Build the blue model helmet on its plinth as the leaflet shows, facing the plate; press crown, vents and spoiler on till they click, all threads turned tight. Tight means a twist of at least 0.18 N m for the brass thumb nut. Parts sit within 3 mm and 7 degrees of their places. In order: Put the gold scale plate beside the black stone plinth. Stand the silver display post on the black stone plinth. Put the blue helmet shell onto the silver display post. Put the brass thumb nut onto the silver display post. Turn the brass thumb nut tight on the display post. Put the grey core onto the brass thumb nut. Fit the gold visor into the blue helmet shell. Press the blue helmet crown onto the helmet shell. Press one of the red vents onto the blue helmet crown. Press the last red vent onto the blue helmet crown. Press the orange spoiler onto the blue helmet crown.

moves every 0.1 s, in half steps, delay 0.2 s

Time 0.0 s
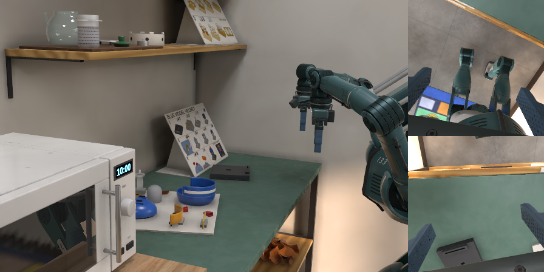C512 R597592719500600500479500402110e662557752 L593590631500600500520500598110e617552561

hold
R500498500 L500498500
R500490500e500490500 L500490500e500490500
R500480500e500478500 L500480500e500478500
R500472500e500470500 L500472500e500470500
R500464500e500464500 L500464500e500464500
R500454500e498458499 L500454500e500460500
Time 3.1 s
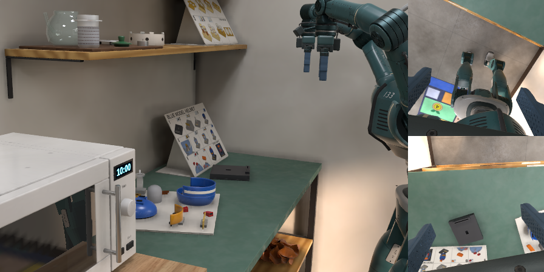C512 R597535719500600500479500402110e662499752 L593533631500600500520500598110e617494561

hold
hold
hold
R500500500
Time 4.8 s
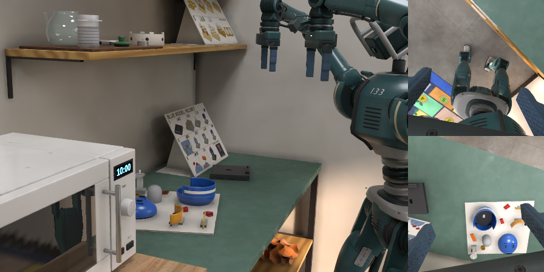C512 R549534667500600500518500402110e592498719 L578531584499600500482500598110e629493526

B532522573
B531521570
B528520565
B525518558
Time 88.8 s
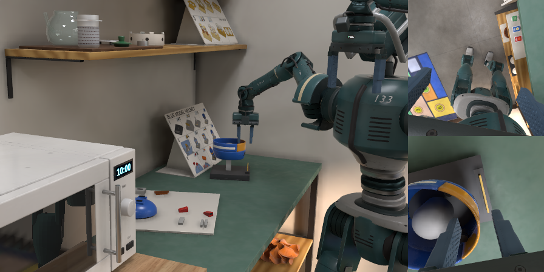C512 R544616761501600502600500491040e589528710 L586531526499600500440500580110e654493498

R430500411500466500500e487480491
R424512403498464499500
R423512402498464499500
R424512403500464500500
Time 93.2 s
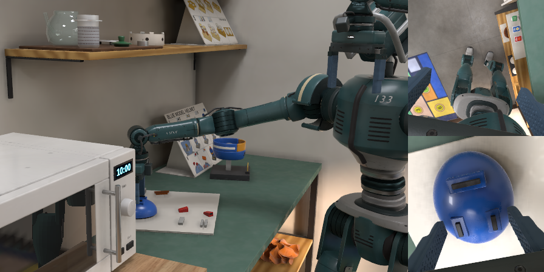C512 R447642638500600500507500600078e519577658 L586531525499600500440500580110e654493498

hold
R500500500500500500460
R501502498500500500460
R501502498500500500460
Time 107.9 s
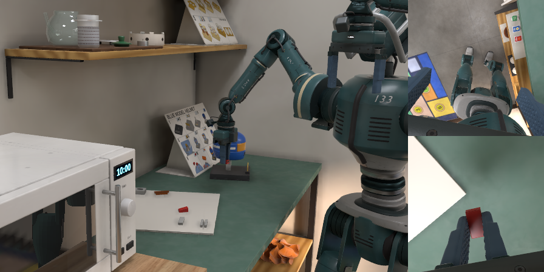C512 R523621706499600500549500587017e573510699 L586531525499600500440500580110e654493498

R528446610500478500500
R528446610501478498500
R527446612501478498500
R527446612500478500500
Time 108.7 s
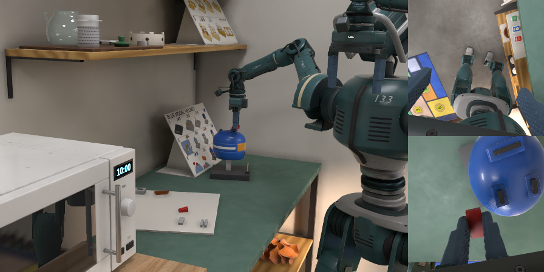C512 R535598755500600499519501598017e588520707 L586531525499600500440500580110e654493498

R509514543
R502520517503498499500
R500510504503498499500
hold
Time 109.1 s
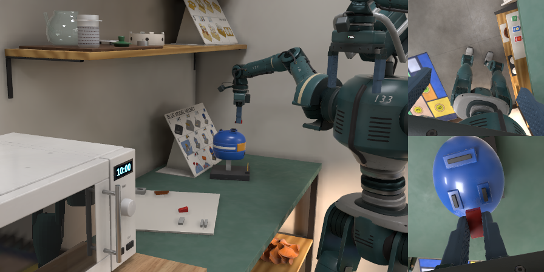C512 R538598766500600500511500599017e585527710 L586531526499600500440500580110e654493498

hold
R498500504
R486504513
R475512521500502500500
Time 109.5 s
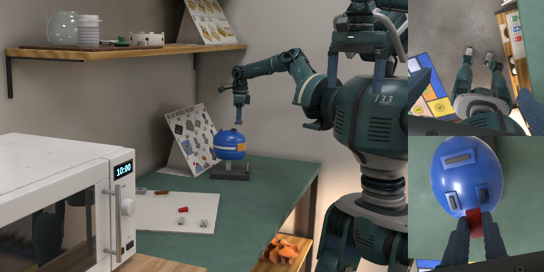C512 R538598767500600501511499599017e585527710 L586531525499600500440500580110e654493498

R478518520
R486520513
R494518506
R499516502
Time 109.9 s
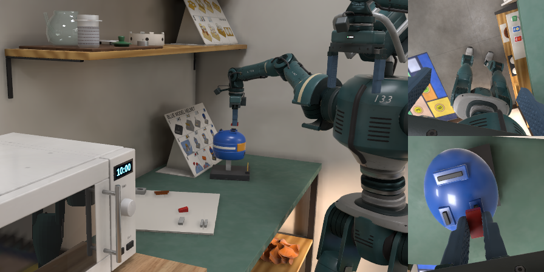C512 R533602770500600501512499599017e578533711 L586531526499600500440500580110e654493498

R500514500
R498516499
hold
hold
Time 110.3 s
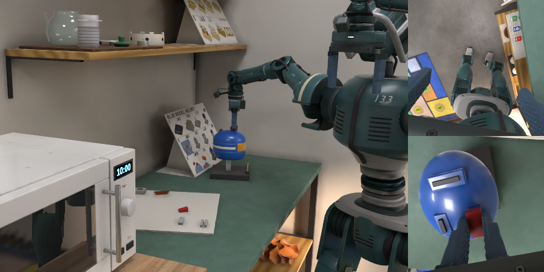C512 R533605771500600501512499599017e577535711 L586531525499600500440500580110e654493498

hold
R500508500
R500512500
R498516499
R496522498
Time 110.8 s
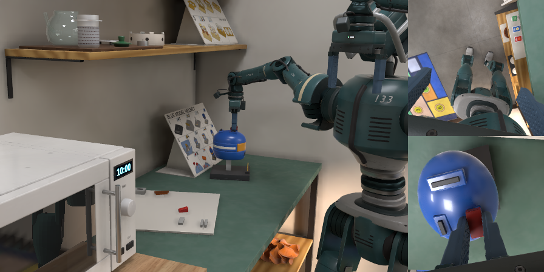C512 R534605771499600501512499599017e578535711 L586531525499600500440499580110e654493498

R495524497
R495526497
R495526497
hold
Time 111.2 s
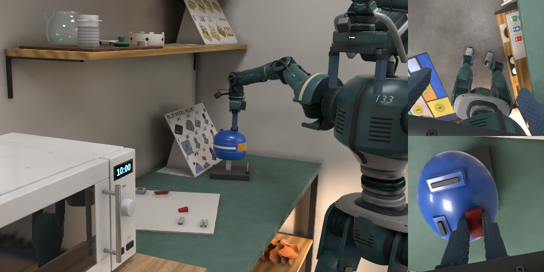C512 R534605771499600502512498599017e578535711 L586531525499600500440499580110e654492498

R495518497
R495510497
R495504497
R497496496
R499492497
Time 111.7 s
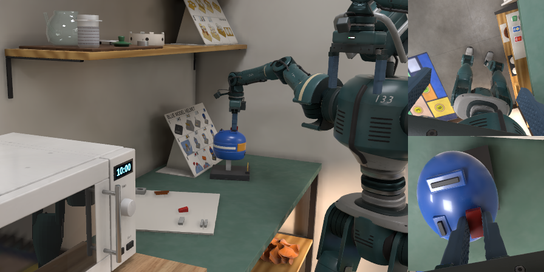C512 R533605771499600501512499599017e577535711 L586531525499600500440500580110e654493498

R503490499
R503490499
hold
hold
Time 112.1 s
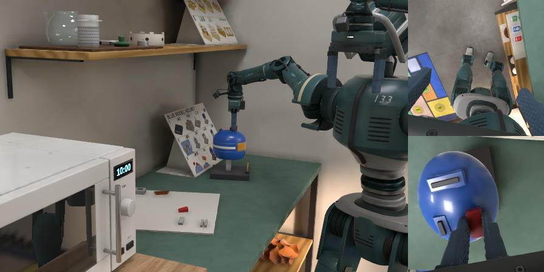C512 R533604771500600501512499599017e578534711 L586531526499600500440500580110e654493498

hold
R501500498
R501504498
R501506498
R501504498
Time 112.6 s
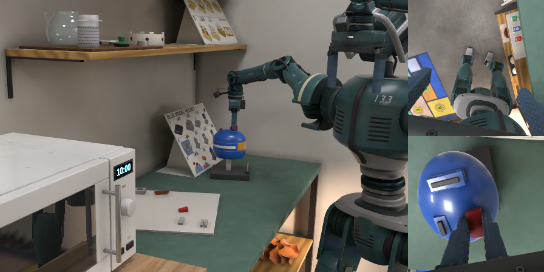C512 R533605771500600501512499599017e578534711 L586531526499600500440500580110e654493498

R501502498
hold
hold
R498500499498500499513
hold
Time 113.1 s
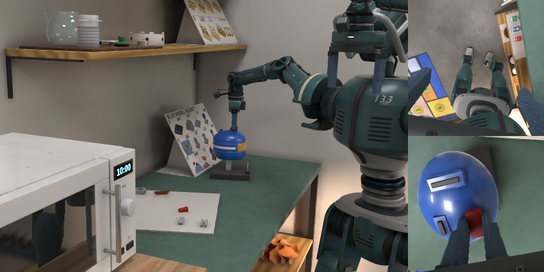C512 R533605771499600501512499599017e578534711 L586531525499600500440500580110e654493498

hold
R501496498
R501480498
R500458496500498500500
R494444472500490500500
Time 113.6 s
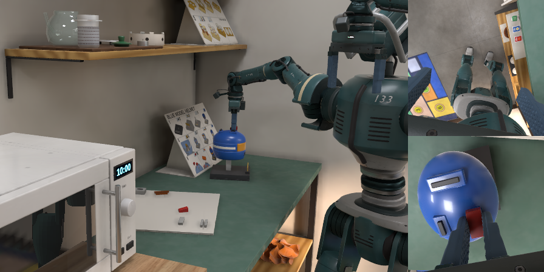C512 R533605771500600501512499599017e577534711 L586531526499600500440500580110e654493498

R486446445498482499500e533450486
R475470419498478499500
R466498398500476500500
R460516388500480500500
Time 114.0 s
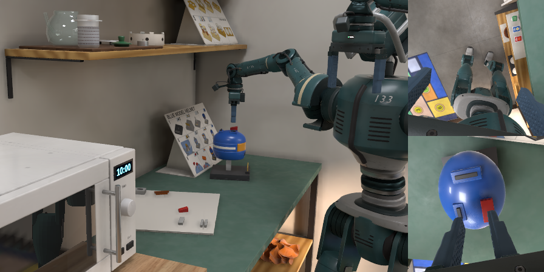C512 R531594762500600501502499600030e583523708 L586531525499600500440500580110e654493498

R457520389498488499500
R456524391498490499500
R456526391499492502500
R456524391499494502500
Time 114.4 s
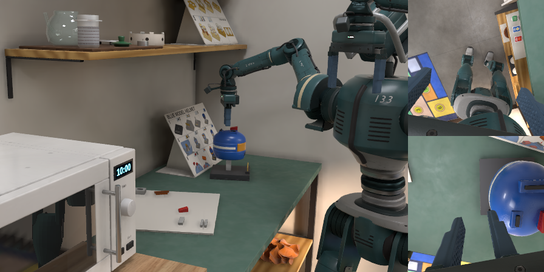C512 R522597737500600501489499599030e584515704 L586531525499600500440500580110e654493498

R456524391498494499500e468494492
R454526390498494499500e461500493
R453528392499494502500e455502492
R455526392499494502500e448506491
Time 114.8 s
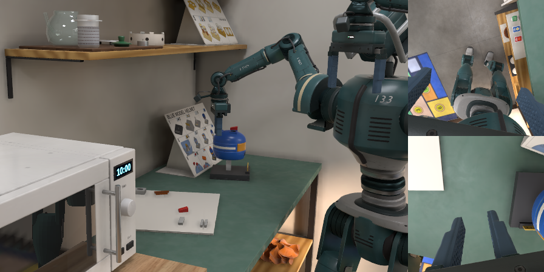C512 R512603713500600501484500599030e577513702 L586531525499600500440500580110e654493498

R456526391500494500500e444512491
R456526391500494500500
R455526392500494500500
R455526392499494502500
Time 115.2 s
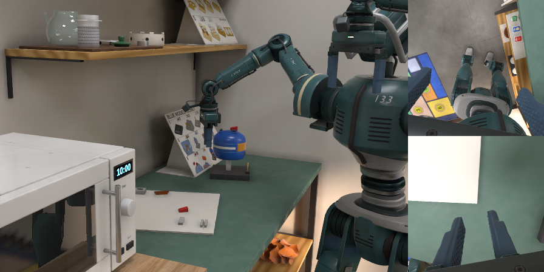C512 R503609688500600501479499598030e564516699 L586531525499600500440500580110e654493498

R455526392499494502500
R457528393500494500500
R458536396500496500500
R464556418499496502500e443620497
